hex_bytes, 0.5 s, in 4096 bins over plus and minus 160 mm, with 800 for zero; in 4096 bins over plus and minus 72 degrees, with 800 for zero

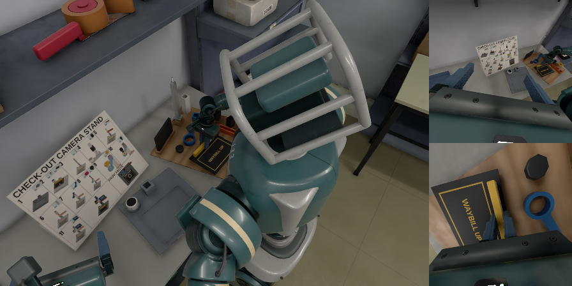R -55 996 790, -10 99 -14, -81 0 59, 13. L -261 501 164, -42 50 76, 90 14 41, 110. Base. Camera 1039, -1 78 62, 100 1 0

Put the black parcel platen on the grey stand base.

AE47B17527F980080FEBA800800800800800800000800800800
